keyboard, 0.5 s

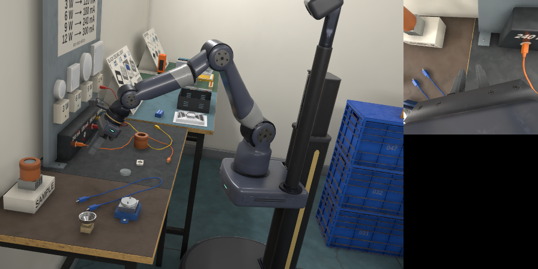R -298 609 1303, -48 86 -16, -34 -1 94, 26. Base. Camera 704, 5 36 93, 99 -13 0

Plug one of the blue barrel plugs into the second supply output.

> d27 f9 s111 q19
